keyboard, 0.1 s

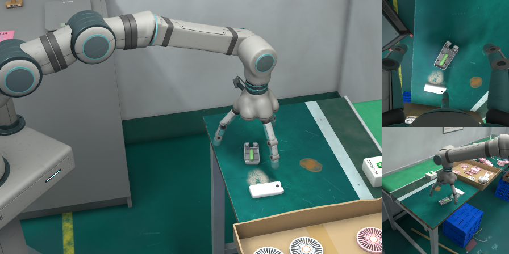R 145 1139 1389, 0 100 0, 100 0 -5, 184, tips 0 -106 179, 91 53 179, -91 53 179. Camera 1201, -2 61 79, 100 3 0

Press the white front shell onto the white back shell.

> d1 s6 q3 x4 thumb 0 12 0 index -8 -5 0 middle 8 -5 0
